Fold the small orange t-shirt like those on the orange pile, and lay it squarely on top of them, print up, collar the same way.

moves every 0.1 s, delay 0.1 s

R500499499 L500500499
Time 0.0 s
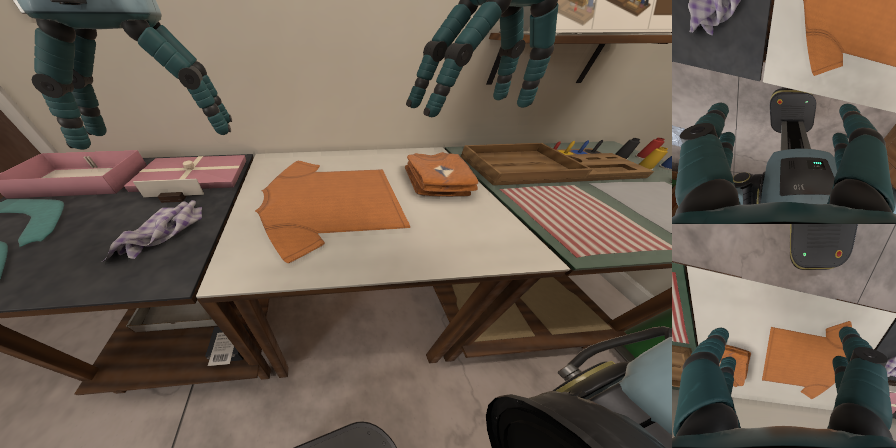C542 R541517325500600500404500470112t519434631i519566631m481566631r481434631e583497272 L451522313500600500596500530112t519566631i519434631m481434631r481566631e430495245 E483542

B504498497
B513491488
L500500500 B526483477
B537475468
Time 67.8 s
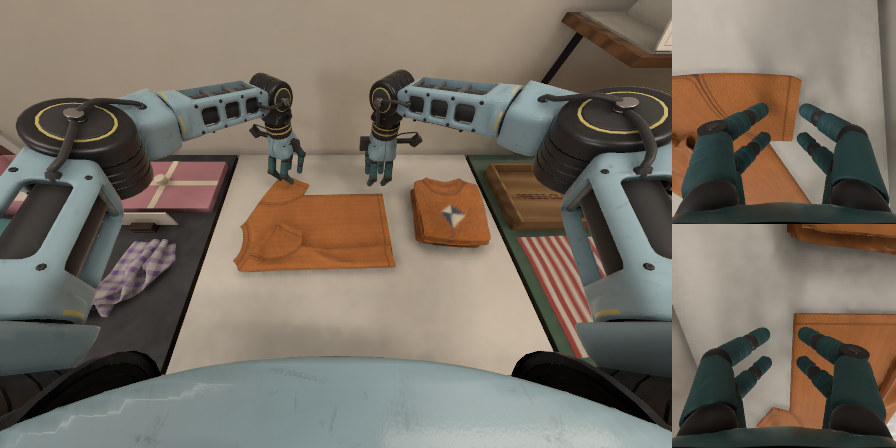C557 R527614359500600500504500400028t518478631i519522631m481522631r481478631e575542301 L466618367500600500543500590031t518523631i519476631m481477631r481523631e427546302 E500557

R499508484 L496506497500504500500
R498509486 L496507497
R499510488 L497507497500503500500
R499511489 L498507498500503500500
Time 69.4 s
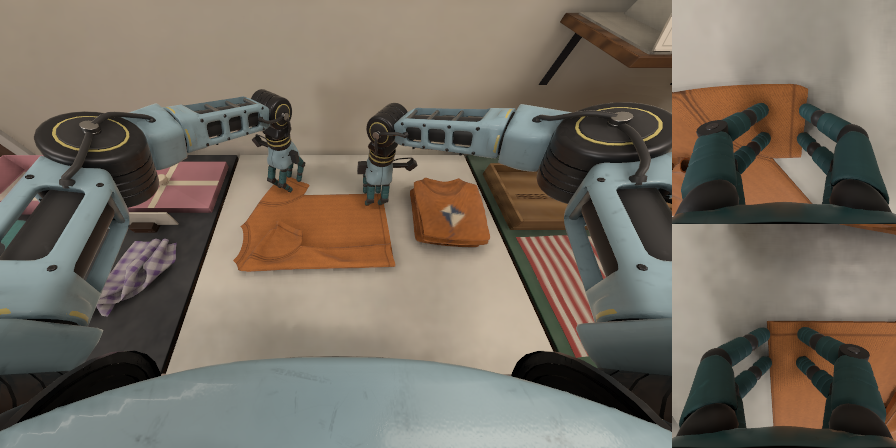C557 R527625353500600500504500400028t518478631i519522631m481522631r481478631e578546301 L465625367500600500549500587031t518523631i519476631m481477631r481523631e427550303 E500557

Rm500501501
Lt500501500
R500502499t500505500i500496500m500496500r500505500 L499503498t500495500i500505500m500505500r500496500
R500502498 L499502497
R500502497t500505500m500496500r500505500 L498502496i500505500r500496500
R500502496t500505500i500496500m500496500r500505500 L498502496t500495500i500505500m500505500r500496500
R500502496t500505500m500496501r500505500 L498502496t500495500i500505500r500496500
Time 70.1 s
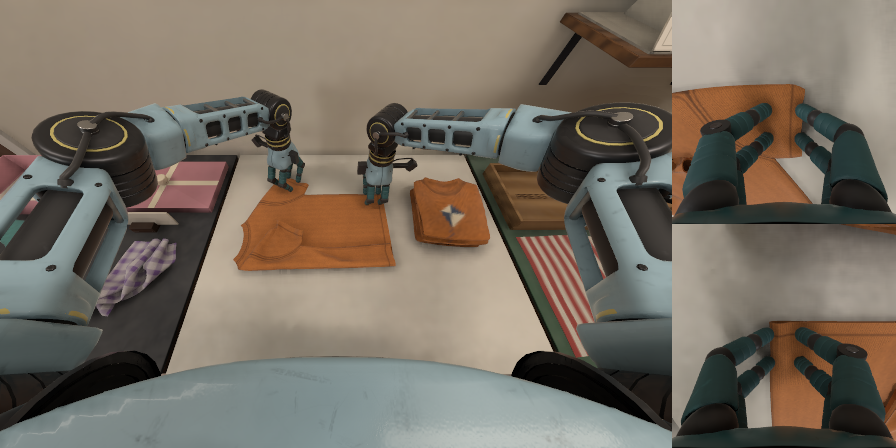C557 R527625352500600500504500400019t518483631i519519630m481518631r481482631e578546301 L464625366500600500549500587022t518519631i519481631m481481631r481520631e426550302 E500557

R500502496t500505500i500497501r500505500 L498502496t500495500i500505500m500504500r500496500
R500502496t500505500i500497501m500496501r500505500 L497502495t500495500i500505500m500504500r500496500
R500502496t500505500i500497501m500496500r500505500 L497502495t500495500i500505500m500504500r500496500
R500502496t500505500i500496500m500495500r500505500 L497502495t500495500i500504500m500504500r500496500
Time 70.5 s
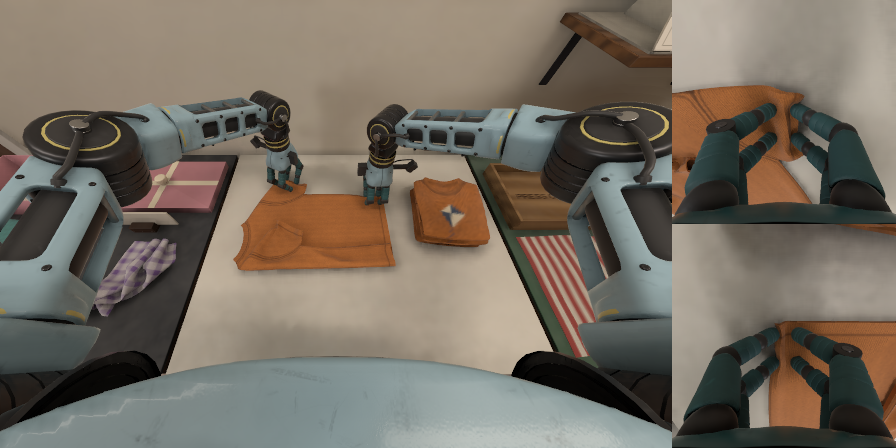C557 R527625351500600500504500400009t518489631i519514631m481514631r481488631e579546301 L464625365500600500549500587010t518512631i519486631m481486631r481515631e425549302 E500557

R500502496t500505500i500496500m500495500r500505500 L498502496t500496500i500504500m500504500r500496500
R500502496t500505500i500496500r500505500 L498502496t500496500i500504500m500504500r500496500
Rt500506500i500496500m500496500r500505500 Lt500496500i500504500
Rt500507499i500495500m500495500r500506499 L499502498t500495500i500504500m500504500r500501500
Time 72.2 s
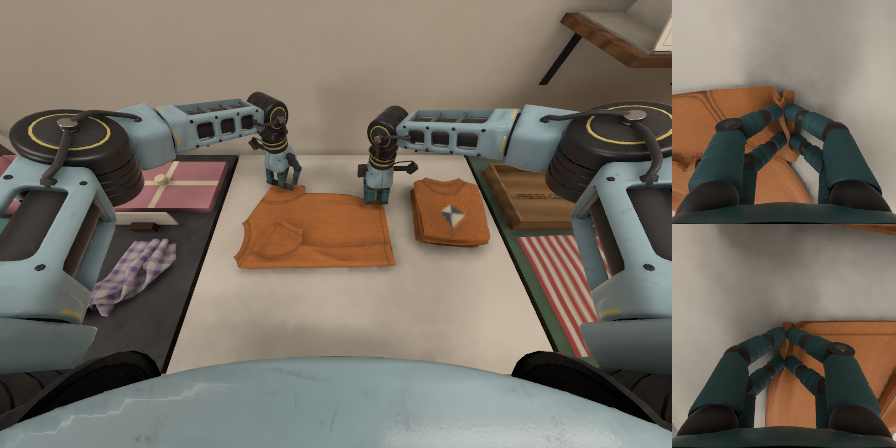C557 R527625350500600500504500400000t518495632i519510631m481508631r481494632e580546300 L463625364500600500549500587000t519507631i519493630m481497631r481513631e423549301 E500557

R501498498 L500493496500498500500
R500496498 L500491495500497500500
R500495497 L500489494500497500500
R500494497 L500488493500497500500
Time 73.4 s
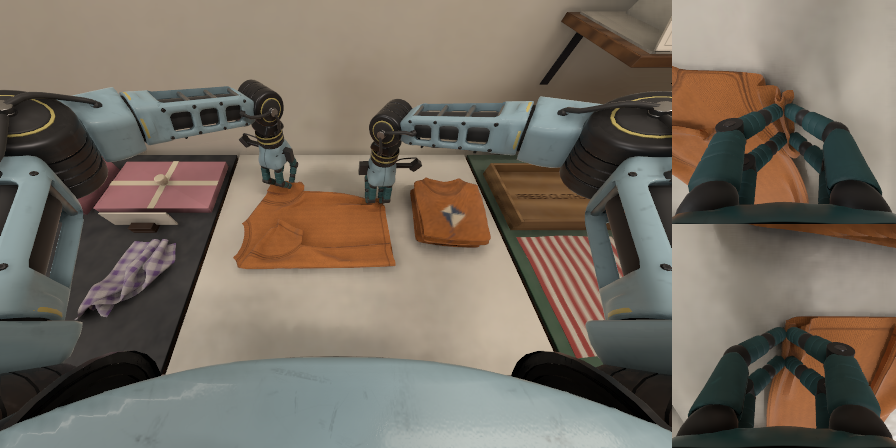C557 R527620347500600502504502400000t518495632i519510631m481508631r481494632e583542298 L463616356500600501537499593000t519507630i519493630m481497631r481513631e415541298 E500557

R500495491504500500500 L501492481501493499500
R500495490504500500500 L500493480502492499500
R501497491505500500500 L500494481502492499500
R501497491505500501500 L500496482503492499500
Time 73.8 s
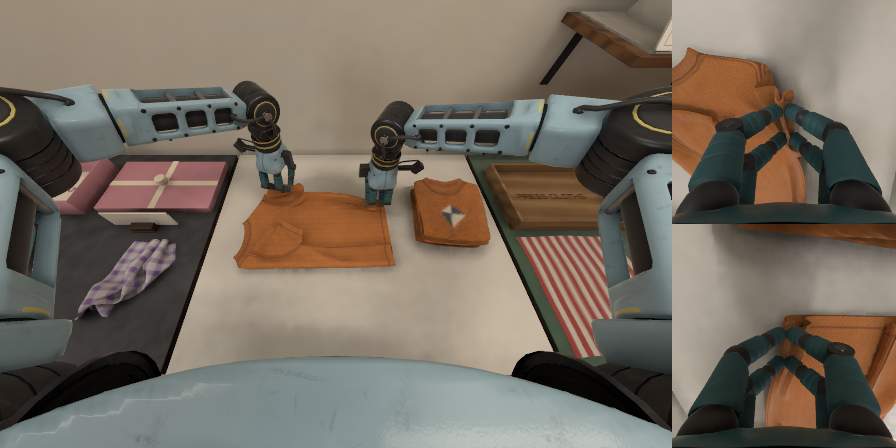C557 R527618344500600507504507400000t518495632i519510631m481508631r481494632e586540297 L463613350501600504529496596000t519507630i519493630m481497631r481513631e410539295 E500557

R501498492505500501500 L500497483504492500500
R500498492504500501500 L501497484504492500500
R501498492504500500500 L501497484505492499500
R501498492505500500500 L501497484505492499500e490492492
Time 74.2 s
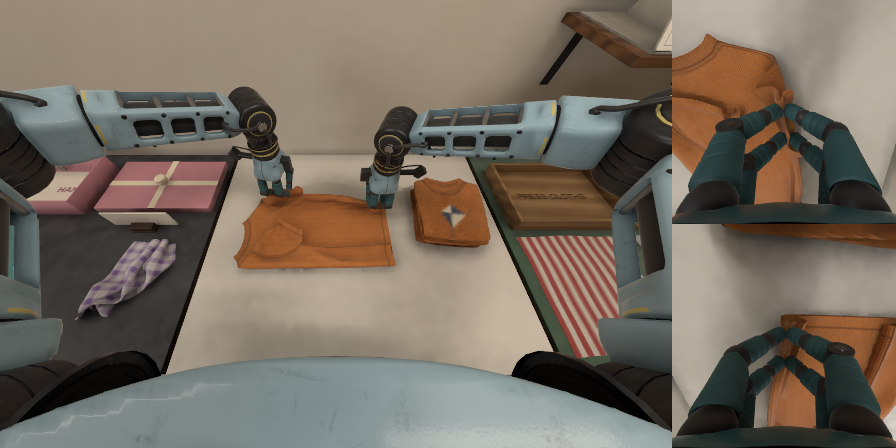C557 R527618342499599512504512401000t518495632i519510631m481508631r481494632e588539296 L464613345501600509520491598000t519507630i519493630m481497631r481513631e406537293 E500557

R501499492505500500500 L500497484505492499500e492492493
R500499492505500500500e504495497 L500498484504492499500
R501500493505500500500e503493497 L500498484504492499500
R500500493505500500500e502495498 L501499485505492499500
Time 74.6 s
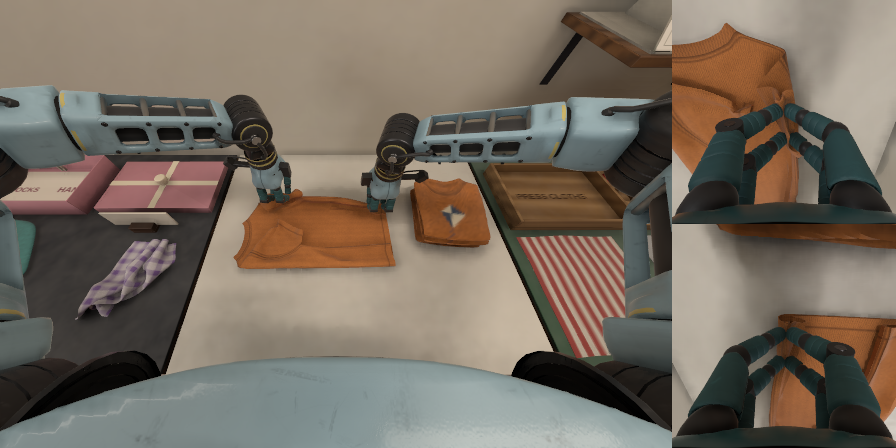C557 R527618340499598518504518402000t518495632i519510631m481508631r481494632e590537295 L464612341501599515511485598000t519507630i519493630m481497631r481513631e403534290 E500557

R500500493505500500500 L501499485505492500500
R500500493505501500500 L500500484505493500500
R500500493505501500500 L500501484505493500500
R500500494504501500500 L501502484505493500500t500470478
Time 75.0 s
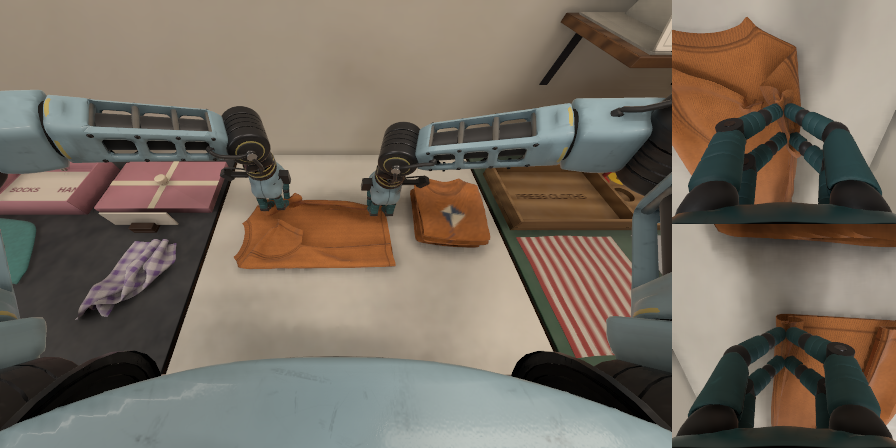C557 R527618338499597524503524403000t518495632i519510631m481508631r481494632e591536294 L464612336500598521502479598000t519507630i519493630m481497631r481513631e401533288 E500557

R500501494504500500500 L501503485505492500500
R500501494504500500500 L501503485505492500500
R500501493505500500500 L500504485505493500500
R501501493505501500500 L500504485505493500500
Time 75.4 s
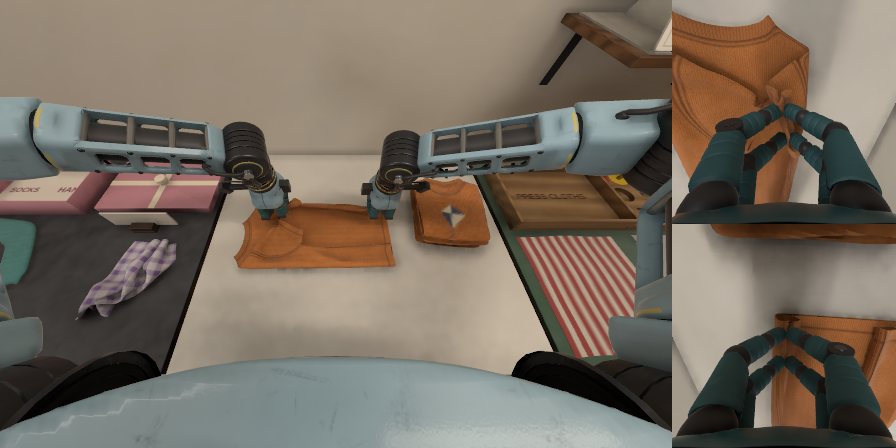C557 R527618337500596528503528404000t518495632i519510631m481508631r481494632e592536293 L464613332498596526494474596000t519506630i519493630m481497631r481513631e400533287 E500557

R501501493505501501500 L500504486505493500500
R501501493504500501500 L501503487505493500500
R500501494504500500500 L501504488504493501500
R500502494504500500500 L501504488504494501500
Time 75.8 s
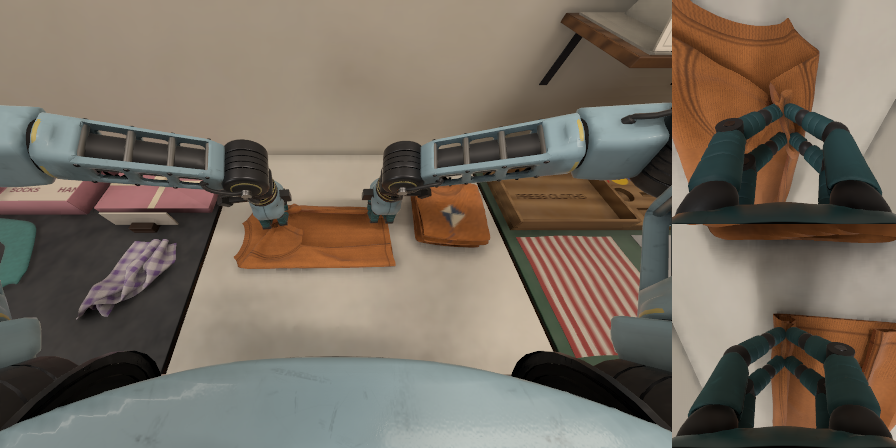C557 R527619335499594533502533406000t518495632i519510631m481508631r481494632e593536293 L464614328496595532487468594000t519506630i519493630m481497631r481513631e399533287 E500557

R500502494504500500500 L501505489504494501500
R501502494504500500500 L501505489504494501500
R501502494 L501505489504494501500e506499504
R501502494503500500500 L500505490504495501500
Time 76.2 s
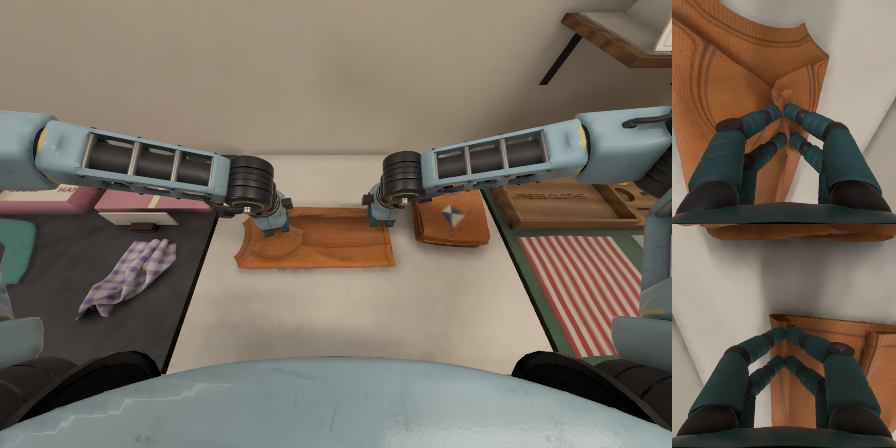C557 R527619333499593537502537407000t518495632i519510631m481508631r481494632e594536292 L464616325493593535480464591000t519506630i519493630m481497631r481513631e401533288 E500557

R500502495503500500500 L500506491504495501500
R500502496503500500500 L500506492503495501500
R500503496503500500500 L500505493502495500500
R500503496 L500505493502496500500t499472480
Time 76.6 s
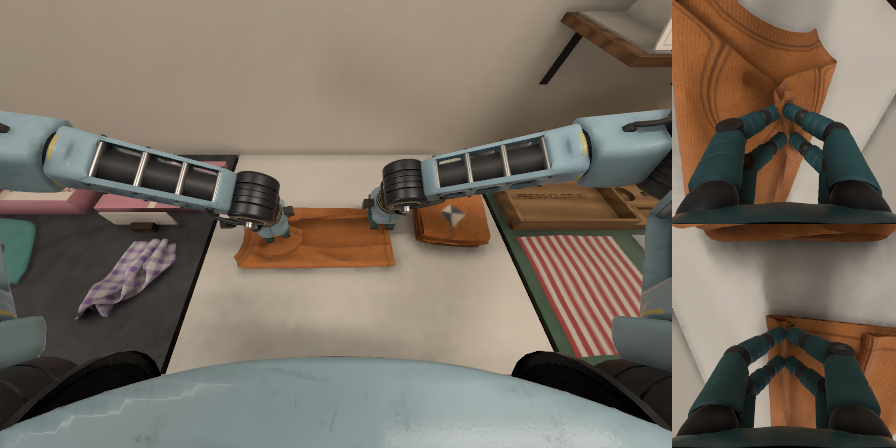C557 R527620332499592540502540408000t518495632i519510631m481508631r481494632e594536292 L464618322490592539477460589000t520505629i519493630m481497631r481513631e402533289 E500557

R500503496502500500500 L500504493502496500500
R500502496502500500500 L501503495
L501502496501498500500
L500501498
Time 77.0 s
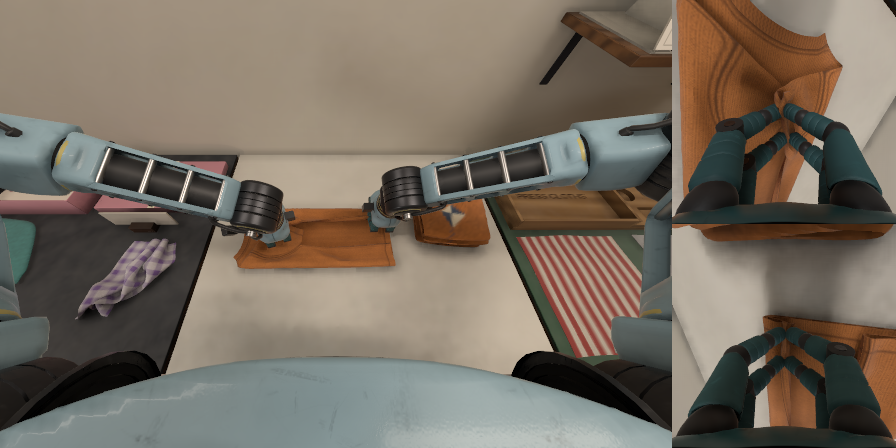C557 R527621331499591542502542409000t518495632i519510631m481508631r481494632e594537292 L464619321488591540474458587000t519505629i519493630m481497631r481513631e403534290 E500557

hold
hold
hold
Lt499472481
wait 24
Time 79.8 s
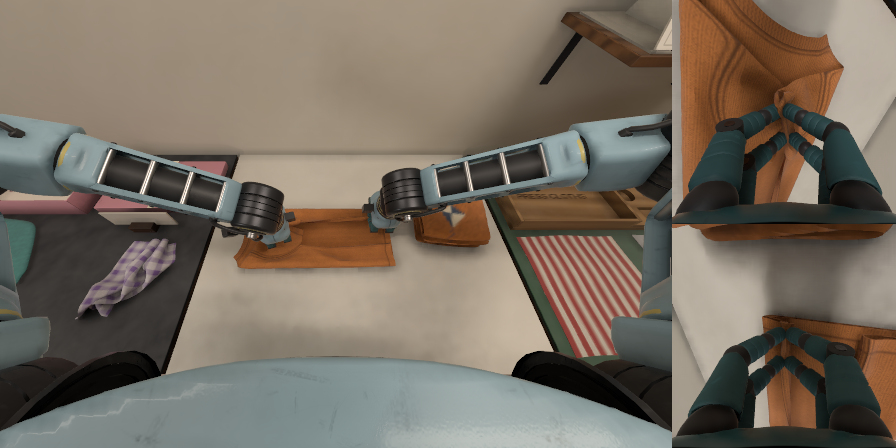C557 R527621331499591542502542409000t518495632i519510631m481508631r481494632e594537292 L464619321488591540473458587000t519505629i519492630m481497631r481513631e403534290 E500557

hold
hold
hold
hold
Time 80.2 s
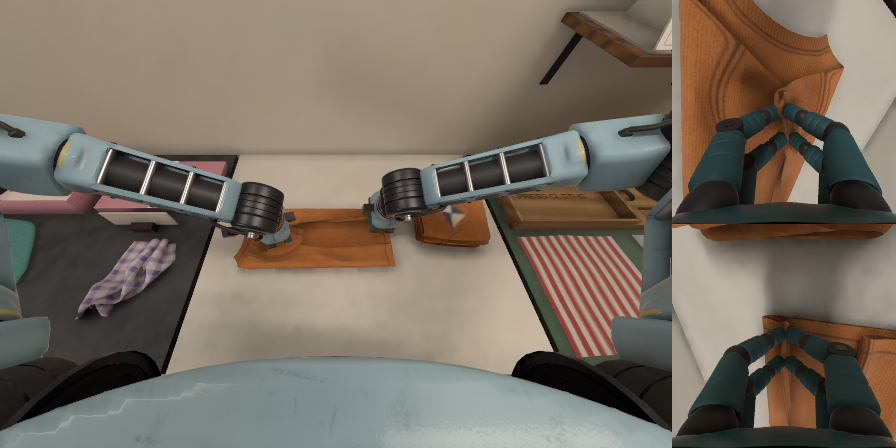C557 R527621331499591542502542409000t518495632i519510631m481508631r481494632e594537292 L464619321488591540473458587000t519505629i519492630m481497631r481513631e403534290 E500557

hold
hold
hold
hold
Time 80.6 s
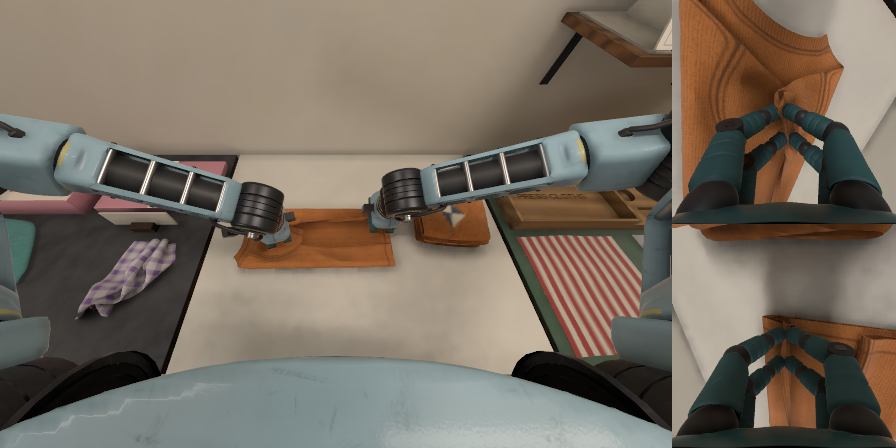C557 R527621331499591542502542409000t518495632i519510631m481508631r481494632e594537292 L464619321488591540473458587000t519505629i519492630m481497631r481513631e403534290 E500557

hold
hold
hold
hold
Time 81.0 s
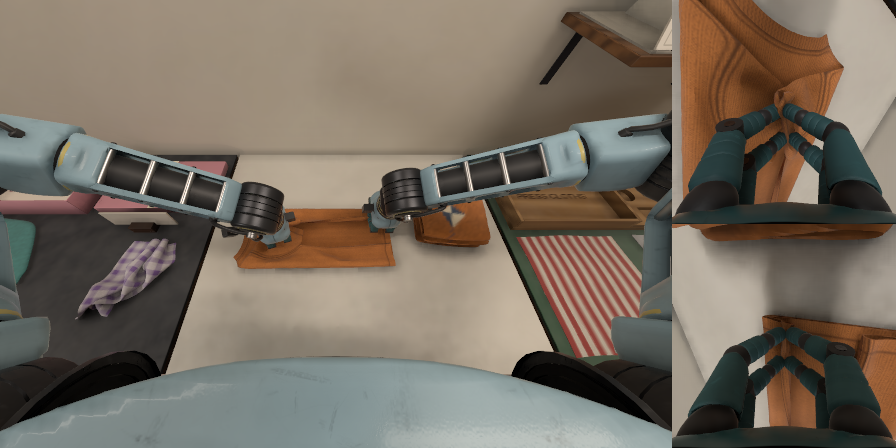C557 R527621331499591542502542409000t518495632i519510631m481508631r481494632e594537292 L464619321488591540473458587000t519505629i519492630m481497631r481513631e403534290 E500557

hold
hold
L500500498
R500499498 L500500496499499500500
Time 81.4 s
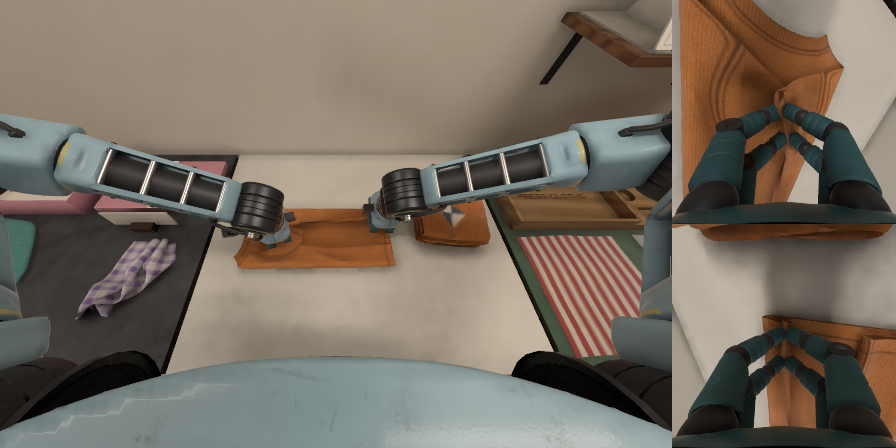C557 R527621331499591542502542409000t518495632i519510631m481508631r481494632e594537292 L464619321488591540473458587000t519505629i519492630m481497631r481513631e403534290 E500557

R500500496499500500500 L500499494
R500500496 L501499493498499499500
R500500495498500500500 L501499493497499499500
R500500495498500500500 L500500492497499499500
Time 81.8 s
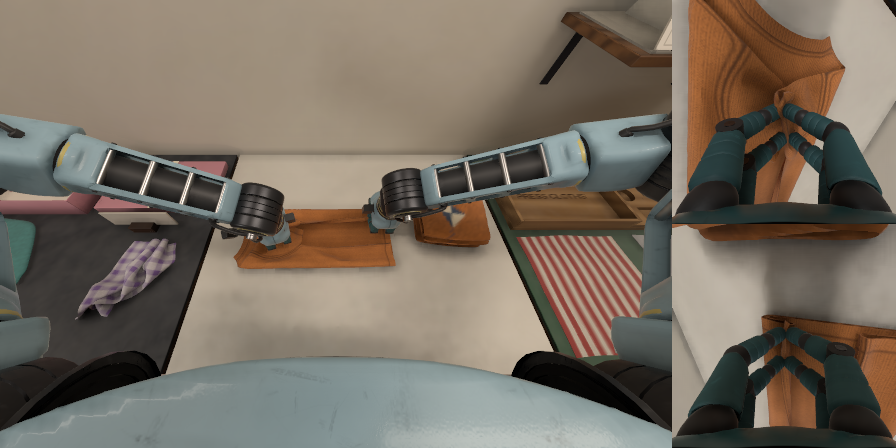C557 R527621330499591541502541409000t518495632i519510631m481508631r481494632e594537292 L464619319488591539472460587000t519505629i519492630m481497631r481513631e403534290 E500557

R500499495498500500500 L500500492497499499500
R500499495498500500500 L500500491497499499500
R500499495 L500499492497499499500
R501500495498500500500e499497500 L500499492497499499500
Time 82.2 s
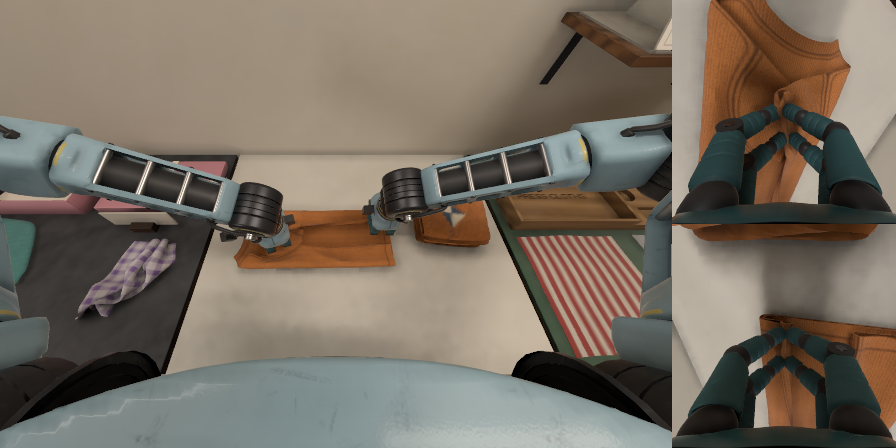C557 R527621329499592539502539408000t518495632i519510631m481508631r481494632e595537292 L464619317489593535471463588000t519505629i519492630m481497631r481513631e402534290 E500557

R501500496 L500499493
R500500496 L501500494498499500500
hold
L500500497499499500500
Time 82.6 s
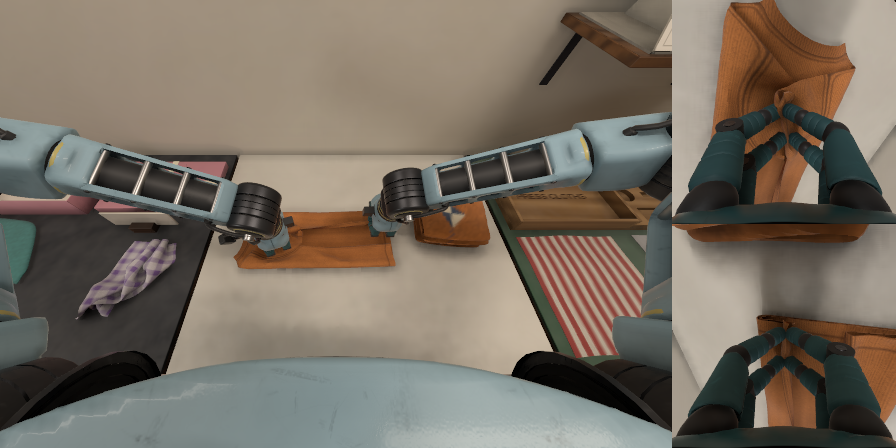C557 R527621328499593538502538407000t518495632i519510631m481508631r481494632e594536292 L464619315489594533470465589000t519505629i519492630m481497631r481513631e402534290 E500557

hold
L500499499
hold
hold
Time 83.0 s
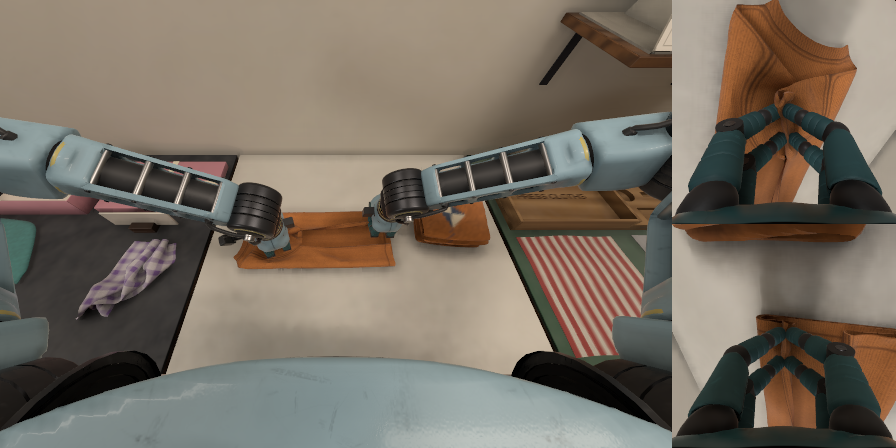C557 R527621328499593538502538407000t518495632i519510631m481508631r481494632e594536292 L464619314489594532469466589000t519505629i519492630m481497631r481513631e402535289 E500557

hold
hold
hold
hold
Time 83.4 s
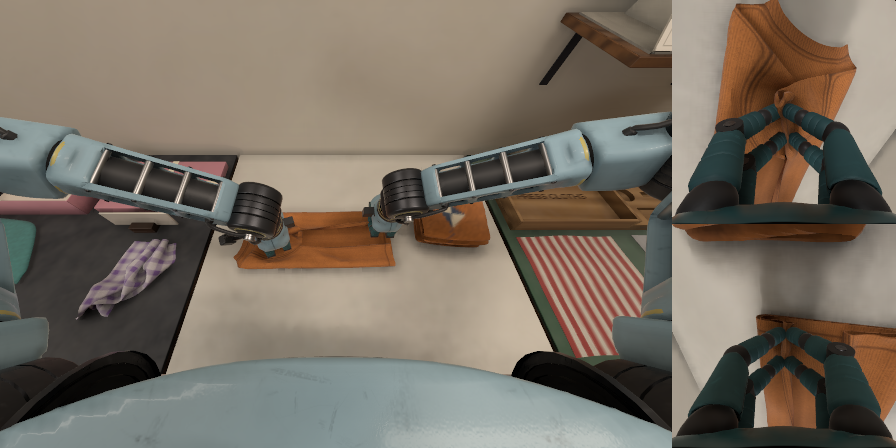C557 R527621328499593538502538407000t518495632i519510631m481508631r481494632e594536292 L464619315489594532469466589000t519505629i519492630m481497631r481513631e402534289 E500557

hold
hold
R500499498498500500500t500530478i500461469m500462468r500540465 L501500499499500499500t499476484i500538469m500536467r500461470
R500500497497500500500t500511491i500479488m500481487r500520486 L501500498497500499500t499493495i500519488m500516487r500478488
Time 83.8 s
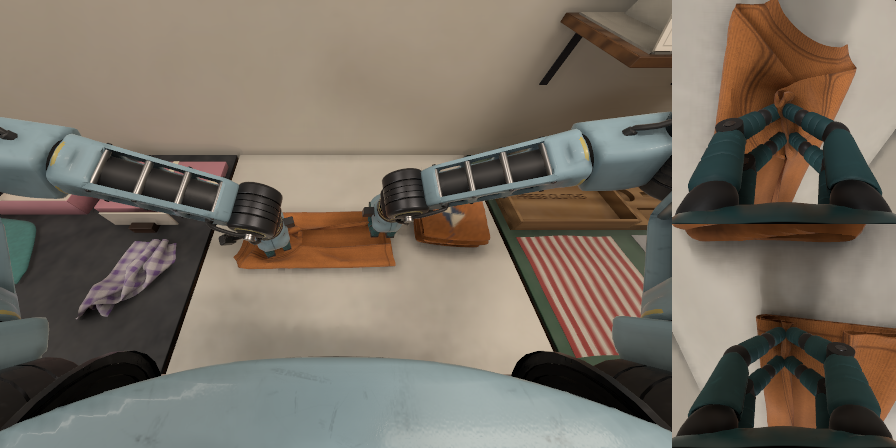C557 R527621328499593538502538407000t518495632i519510631m481508631r481494632e594536292 L464619314489594532469466589000t519505629i519492630m481497631r481513631e402535289 E500557

R500500497495500500500t500490498i500504498m500506498r500493497 L501500497496500498500t499511502i500494499m500490499r500502499
R500500497495500500500t500484499i500512500m500514500r500485499 L501500496495499498500t499517503i500486501m500482501r500510501
R501500497495500500500t500483500i500516501m500516501r500482500 L501500496495499498500t500518503i500484501m500481501r500513502
R501500496495500500500t500489501i500512502m500512502r500487501 L501500496495499498500t500510501i500488501
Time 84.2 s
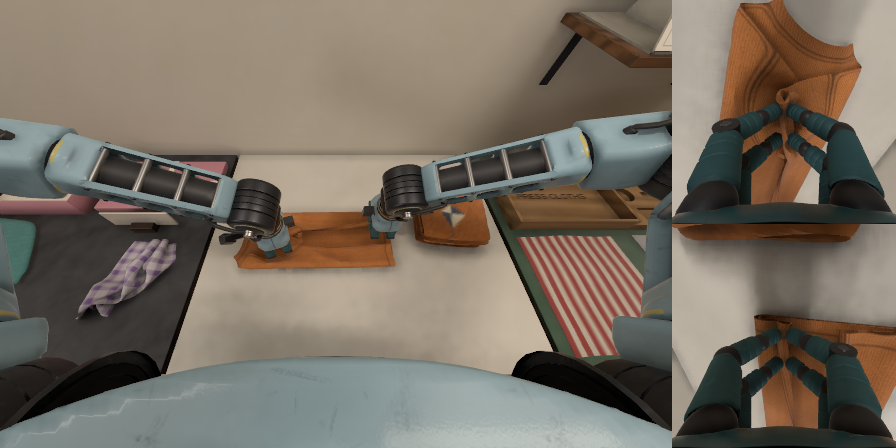C557 R527622327499594533502533406015t518484630i519515630m481515630r481486630e594536292 L465620314490596528468471590015t518517631i519485630m481486631r481516630e401535289 E500557

R500500496495500500500t500497501i500505501m500505501r500495501 L500500496495500498500t500503500i500495500m500495500r500504500
R500500496495500500500m500501500 L500500496495500498500t500499500
R500499496495500500500i500499500r500501500 L500500496495500498500i500501500m500501500
R500499496495500500500 L501500496495499499500
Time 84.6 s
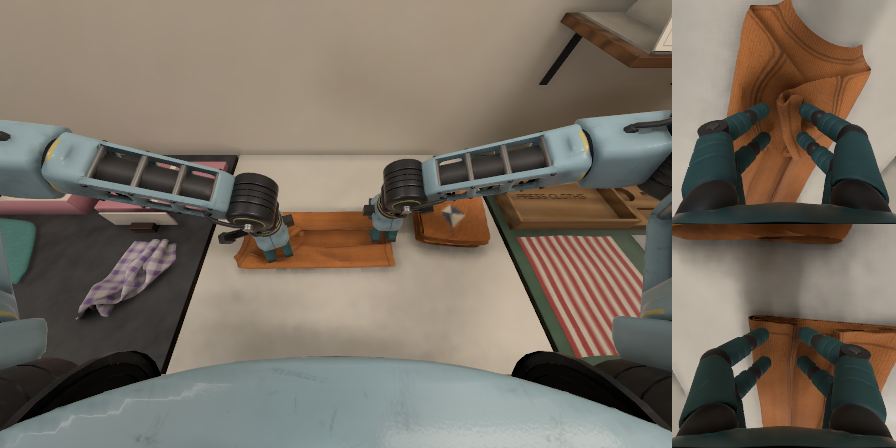C557 R527622326499596527502527404029t518477631i519523631m481523631r481477631e594536292 L465620313492597522467477592029t519523631i519477631m481477631r481522631e400536288 E500557

R500500496495500500500 L501500497496499499500
R500500496495500500500 L501500497496499499500
L501500497497500499500
L500500498498500499500
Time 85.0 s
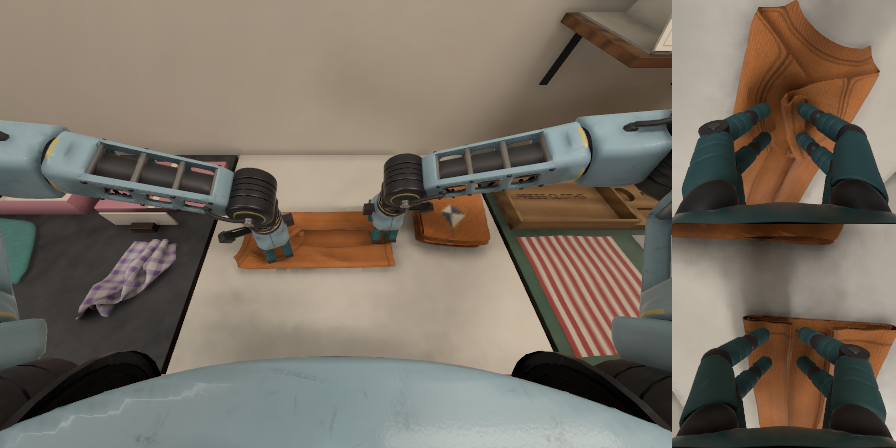C557 R527622325499598522502522402028t518478631i519522631m481522631r481478631e594537292 L465620312493598517466482592028t519522631i519478631m481478631r481522631e400536288 E500557

hold
hold
hold
R500498499499500500500 L500500500499500500500
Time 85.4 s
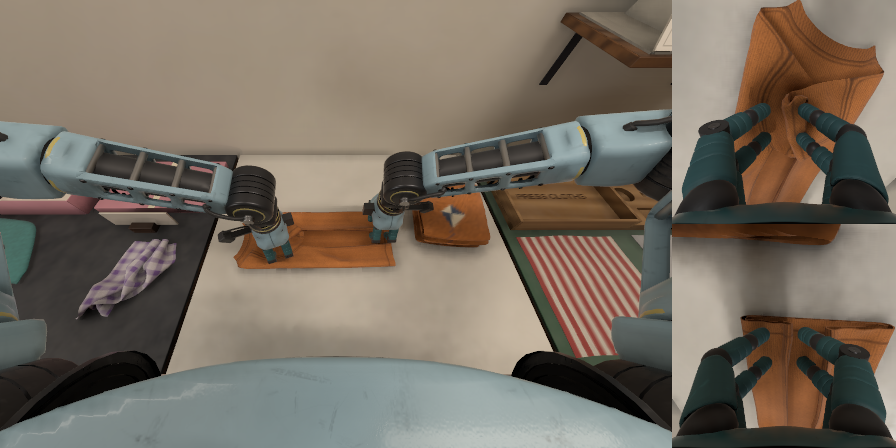C557 R527622325499598521502521402028t518478631i519522631m481522631r481478631e594537292 L465620311494599516466483593028t519522631i519478631m481478631r481522631e399536288 E500557

R500496498498500500500 L500500502498500499500e501498500
R500494498497500500500 L499500503
R500493497497500500500 L499499503497499499500
R500492496496500500500 L499499504497499499500
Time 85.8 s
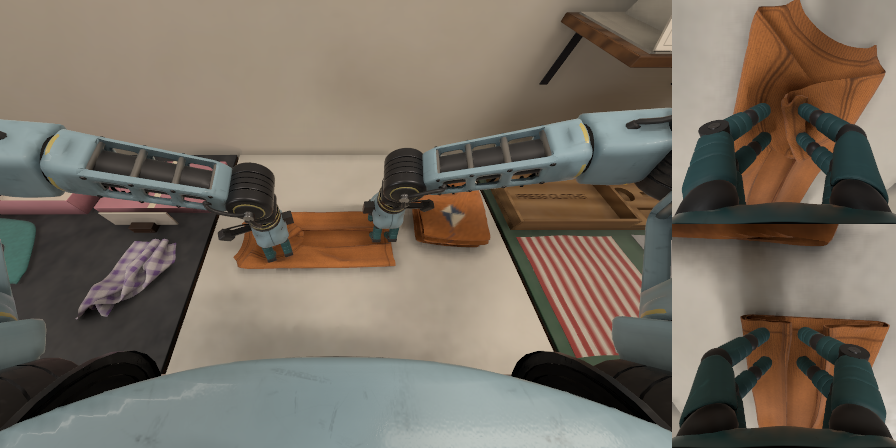C557 R527620324499598518502518402028t518478631i519522631m481522631r481478631e595536292 L465620312495599514466485593028t519522631i519478631m481478631r481522631e399536288 E500557

R500492496496500499500 L499500503496499498500
R500492495495500499500 L499500503496499498500
R500492495495500500500 L500501502495499498500
R501491494495501500500 L500501500495499498500
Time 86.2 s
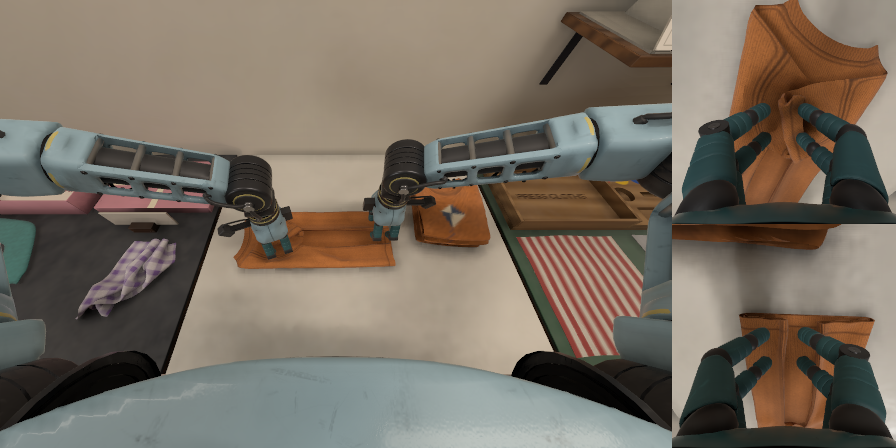C557 R527618323500599513502513401028t518478631i519522631m481522631r481478631e595535292 L465620314497600509464491593027t519522631i519478631m481478631r481522631e399536288 E500557

R501491493495503500500 L500502499495499498500
R501491492496504500500 L500503497495498498500
R501492490496505500500 L501503495495498498500
R501492489497506500500 L502502492
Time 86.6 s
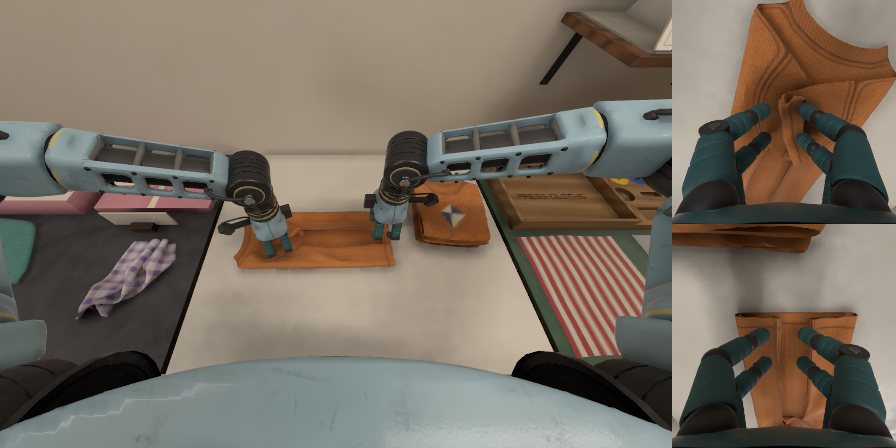C557 R528615320500600508498508400028t518478631i519522631m481522631r481478631e595535291 L465621313499600503463497593027t519522631i519478631m481478631r481522631e399537288 E500557

R502492488497506500500 L503501489498499499500
R502491487497506500500 L504500485
R502492486496506500500 L504500483499499500500
R502493486496506500500e502495497 L504500482499499500500
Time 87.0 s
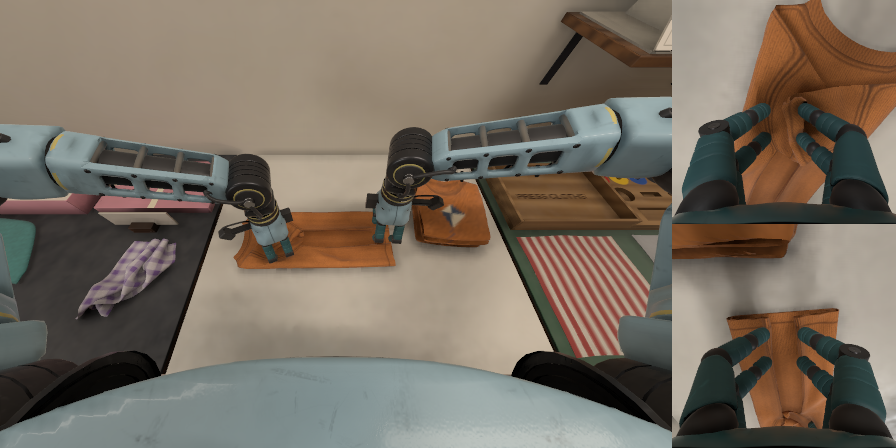C557 R528612316500600505492505400028t518478631i519522631m481522631r481478631e597534290 L466622309500600501462499592028t519522631i519478631m481478631r481522631e398538287 E500557

R502494487496507500500 L504500482
R502495488497507500500 L505500482
R502496490497507500500 L505500481
R502497490498507500500 L505500481
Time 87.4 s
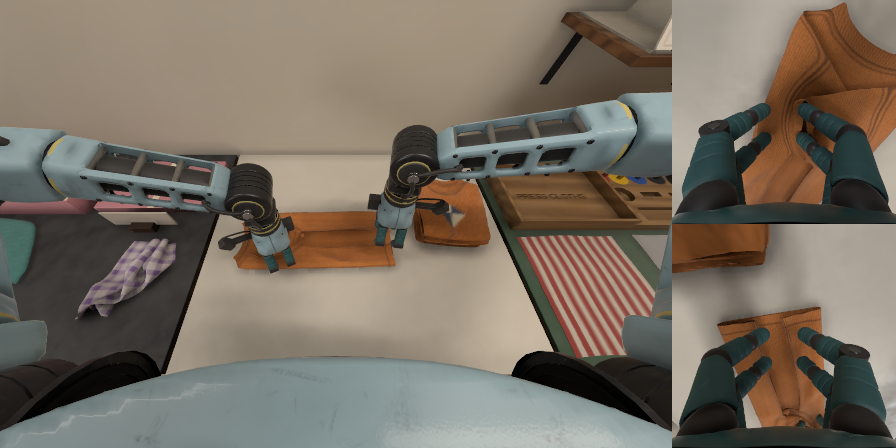C557 R529611313500600501484501401028t518478631i519522631m481522631r481478631e597532289 L467622303500600500461499592028t519522631i519478631m481478631r481522631e398538288 E500557

R501498491499507500500 L505500482
R501498491500507500500 L504499483
R501499492500507500500 L504499485
R502499492500507500500 L504499488499501499500e502497501
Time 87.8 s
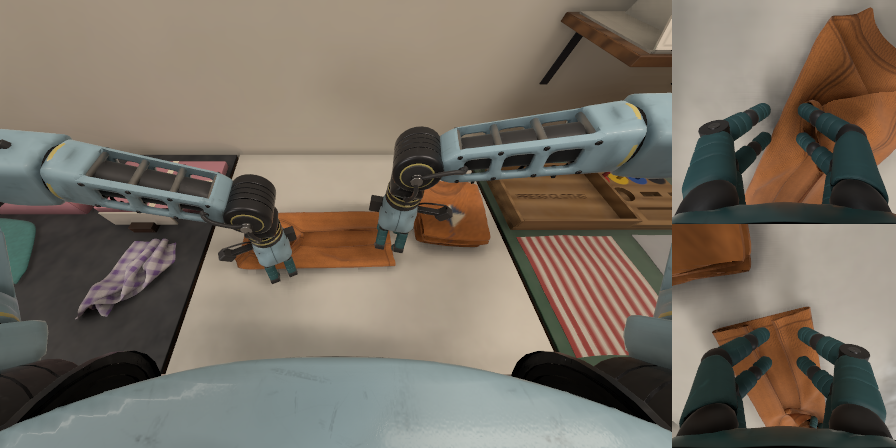C557 R529610310500600500476501403028t518478631i519522631m481522631r481478631e598532288 L469622298500600500461499592028t519522631i519478631m481478631r481522631e399538288 E500557

R502499493500507500500 L504498491499502500500
R502499493500506500500 L504496493500503500500
R501499494500506500500 L504493494500504500500
R501499494500506500500 L503491495500504500500
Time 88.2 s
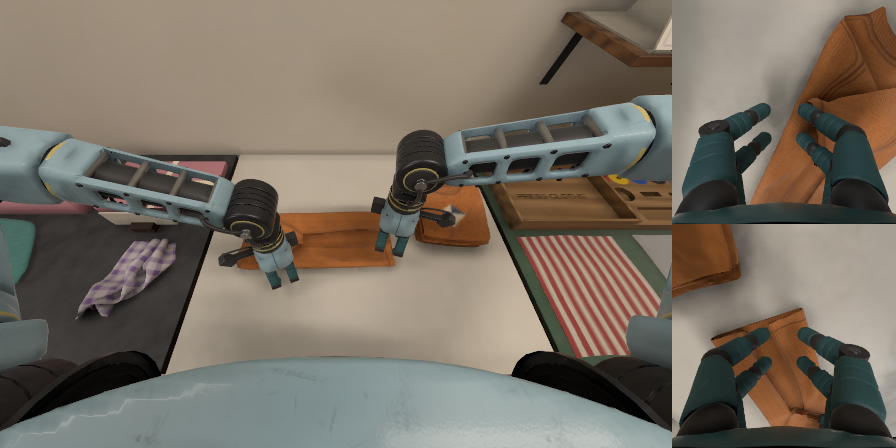C557 R530610308500600500469500405028t518478631i519522631m481522631r481478631e599532287 L470621296500600500464500593028t519522631i519478631m481478631r481522631e400536288 E500557

R500499495500506500500 L503489496500505500500
R501499495500505500500 L503488497500504500500
R501499496500505500500 L504487497500504500500
R501499496500504500500 L504487498500504500500
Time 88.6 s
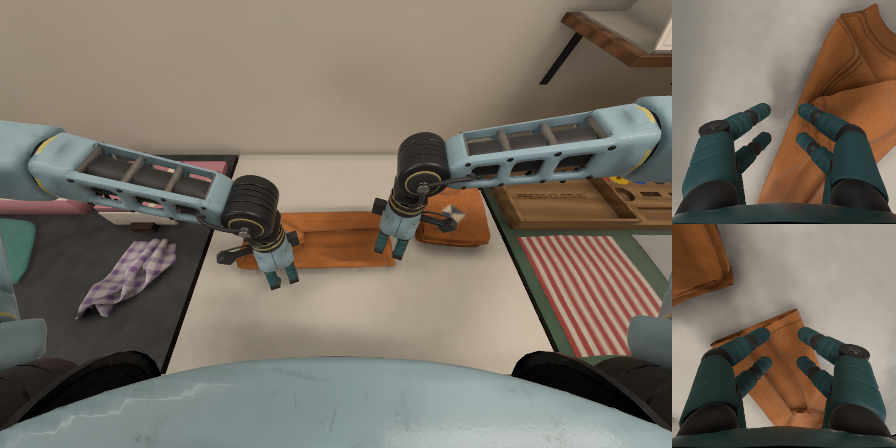C557 R530610307500600500463500407028t518478631i519522631m481522631r481478631e600531287 L471617295500600500468500595028t519522631i519478631m481478631r481522631e400535288 E500557

R500499497500504500500 L504488498
R500499497500504500500 L503489499500503500500
L502490499
R500500498500502500500
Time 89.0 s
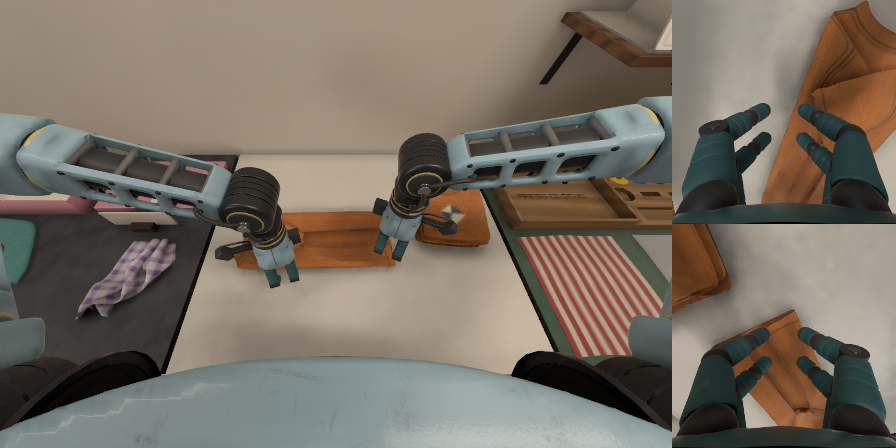C557 R530610306500600500459500409028t518478631i519522631m481522631r481478631e600531287 L472613294500600500472500596028t519522631i519478631m481478631r481522631e400533288 E500557

hold
hold
hold
R500499498500502500500i500501500m500501500r500499500 L501499503500503500500t500501500i500499500m500499500r500501500
R500499498500503500500 L502498507500505500500
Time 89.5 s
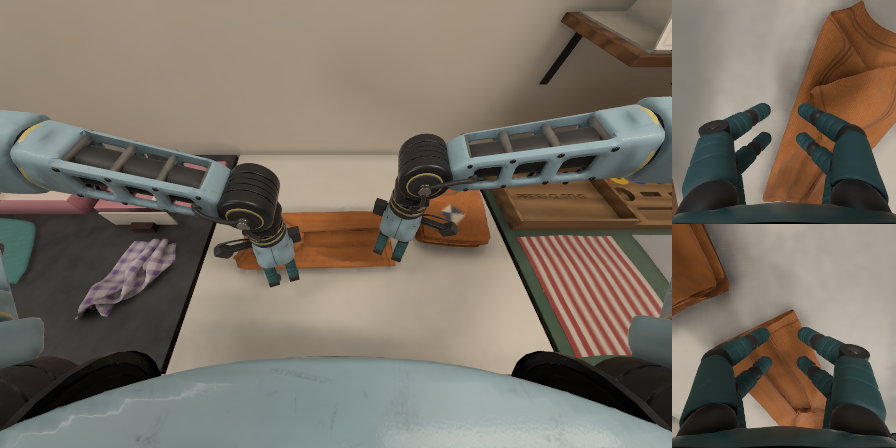C557 R530610306500600500458500409028t518478631i519522631m481522631r481478631e600531287 L472612295500600500472500596028t519522631i519478631m481478631r481522631e400533288 E500557

R500499498500504500500 L503497511500507500500
R500500498500505500500 L504497513500509500500i500499500
R500500497500506500500 L504497515500510500500
R500500497500506500500 L505497517500511500500
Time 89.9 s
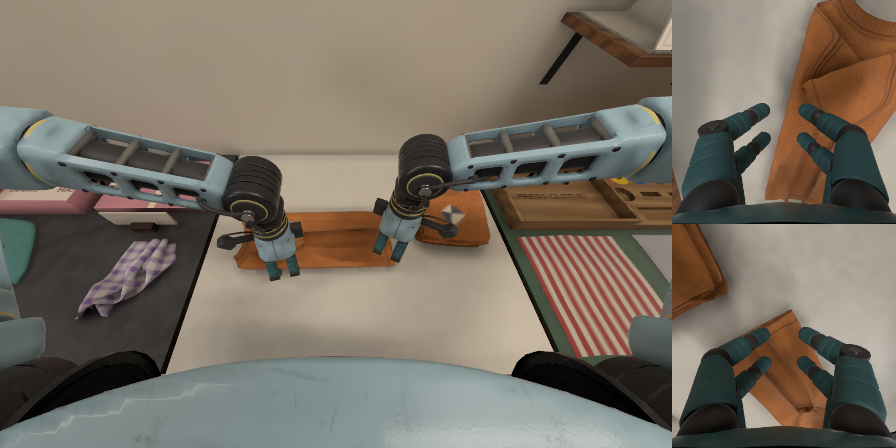C557 R530610306500600500454500411029t518478631i519523631m481523631r481477631e600531287 L473612298500600500480500598029t519523631i519477631m481477631r481523631e402533289 E500557

R500500497500507500500 L505497518500512499500
R500500497500507500500 L506496519500513499500
R500500496500508500500 L507496520501513500500
R500500496500509500500 L508496521501514500500
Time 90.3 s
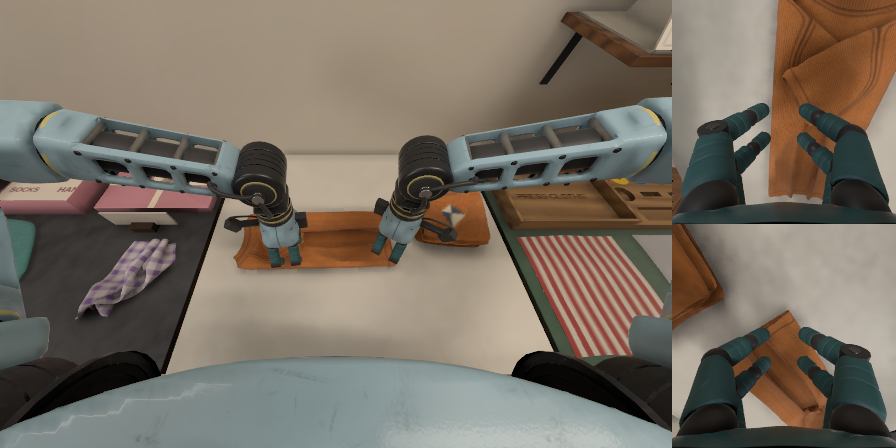C557 R530610305500600500447500415029t518478631i519523631m481523631r481477631e600531287 L475611304500600499494501600030t519523631i519477631m481477631r481523631e404534290 E500557

R501500496500509500500 L509496521501515500500
R501500497500509500500 L509496521500516499500e512499507
R500500497500510500500 L510497521500517500500
R500500497500510500500 L511497521501517500500
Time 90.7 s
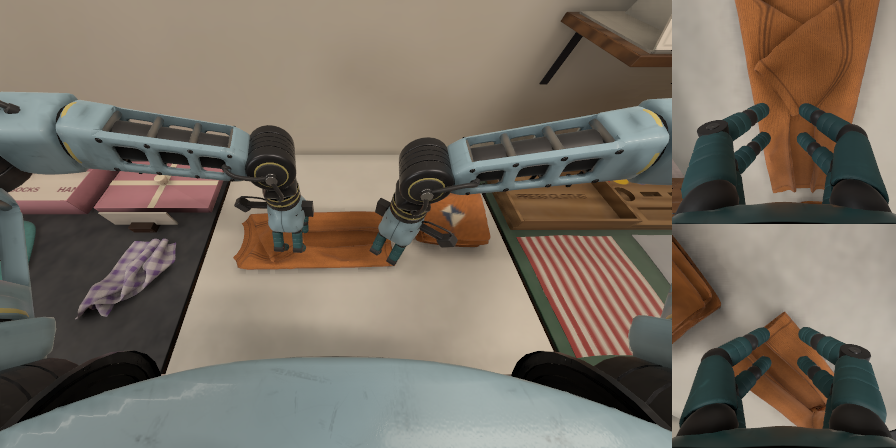C557 R530610304500600500439500421029t518478631i519523631m481523631r481477631e600531286 L478610312500600499511501599030t519523631i519477631m481477631r481523631e408533293 E500557

R500500496500511500500 L512498520501517500500
R500500497500511500500 L513498519501518499500
R500500497500511500500 L514498518501518499500
R499500498500511500500e499497500 L515498517501519499500
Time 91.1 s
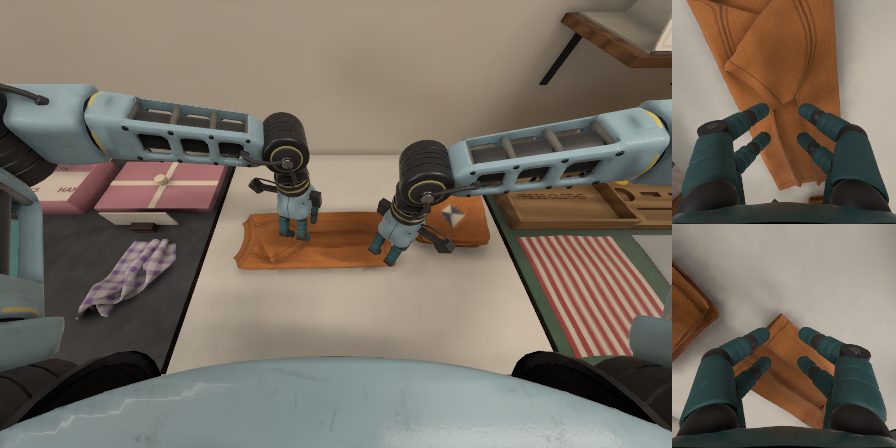C557 R530610303500600500429500429029t518478631i519523631m481523631r481477631e600531286 L482609318500600499530501595030t519523631i519477631m481477631r481523631e413534296 E500557

R499501498500511500500 L515499516501519500500
R500501498500511500500 L516499515501519500500
R500500498500511500500 L516499514500519500500
R500500499500512500500 L517499514500519499500
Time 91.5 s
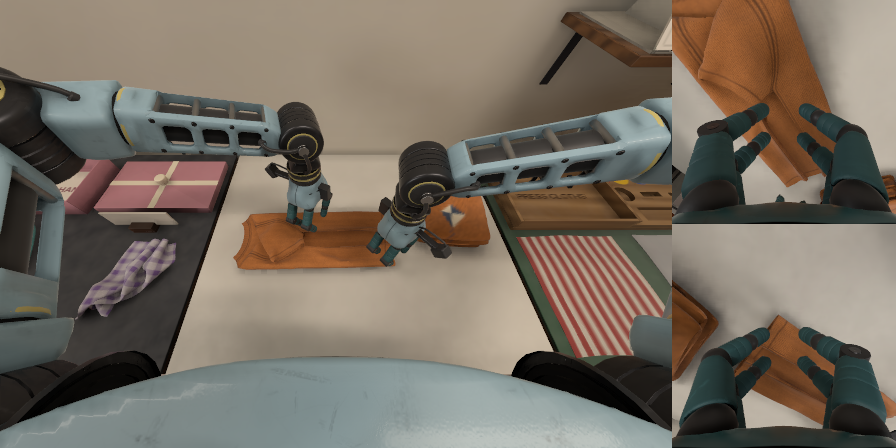C557 R530611303500600500421500439029t518478631i519523631m481523631r481477631e600530286 L487609324500600500550500587030t519523631i519477631m481477631r481523631e418536298 E500557

R500500499501512500500 L517500513500520499500
R499500499501512500500 L518500513501520499500
R499500499500511500500 L518500513501520499500
R499501499500511500500 L519501512501520500500
